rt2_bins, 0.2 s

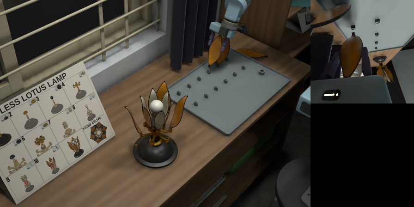R 572 140 139, 0 35 -94, -100 2 1, 53. Base. Camera -189 1395 1139, 49 -55 -67, -73 -68 2

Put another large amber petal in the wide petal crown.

0 128 128 128 128 128 128 101 128 136 128
